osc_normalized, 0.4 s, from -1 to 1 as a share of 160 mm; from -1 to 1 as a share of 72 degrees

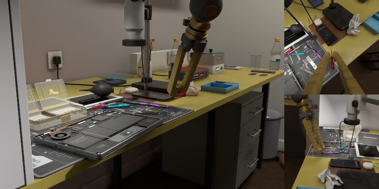R 735 -381 62, 39 -28 -88, -59 -80 -1, 11. Camera 305 569 274, 51 -84 -22, -86 -52 0

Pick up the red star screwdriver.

[-0.055, -0.055, -0.003, -0.001, -0.012, 0.088, 1.00]
